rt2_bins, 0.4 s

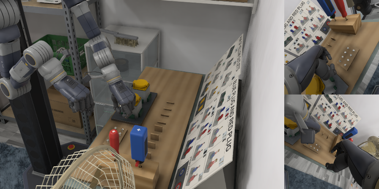R 369 -255 183, 0 0 -100, 100 -1 0, 26, tips 15 18 124, 15 75 125, 6 43 74, -10 41 66, -21 39 60. L 461 -124 87, -1 0 -100, -88 48 1, 7, tips 17 -31 106, 18 -63 107, 6 -43 74, -10 -40 66, -21 -39 60. Base. Camera 817 -887 743, -28 78 -55, 95 33 -1

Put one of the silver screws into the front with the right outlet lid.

0 128 128 128 128 128 128 185 128 128 128 128 128 128 128 128 128 128 128 128 128 128 128 130 117 97 128 128 126 233 128 128 128 128 128 128 128 128 128 128 128 128 128 128 128 128 128 128
